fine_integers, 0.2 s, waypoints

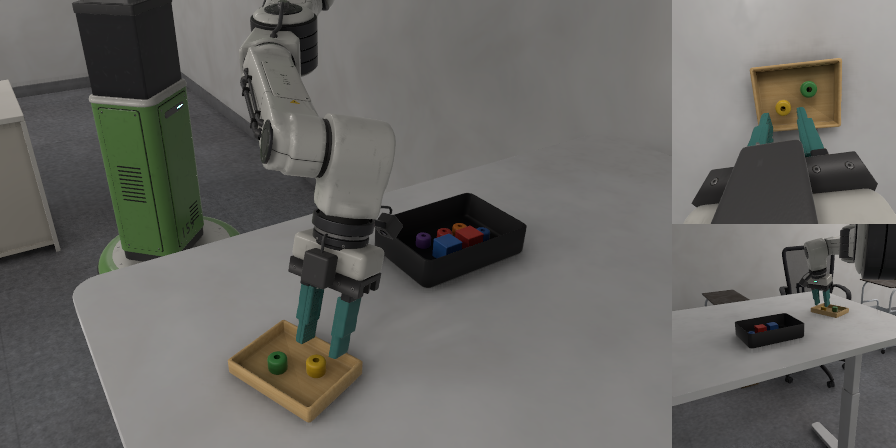R 552 -704 47, -10 -28 -96, -94 33 0, 36. Camera 704 -1230 516, -22 84 -50, 97 25 0
55233,-70416,4667,16670,-23539,2457,3639

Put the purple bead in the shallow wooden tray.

56026,-67454,7201,15243,-24627,2239,3639
